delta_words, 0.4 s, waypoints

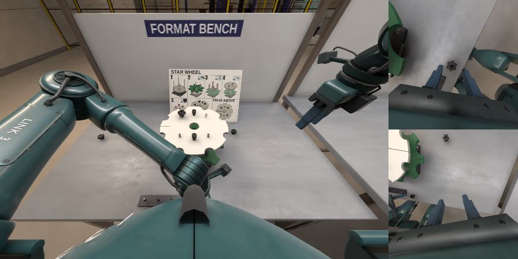R 315 237 268, -6 99 13, 92 0 38, 43. L 34 465 138, 20 98 4, 21 -1 -98, 48. Base. Head 0 45. Camera 545, 0 71 71, 100 0 0

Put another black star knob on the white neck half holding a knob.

R right 15 down 1 near 7 tipnear 1 ccw 2 L right 4 down 15 tipaway 0 B500500500 E500499
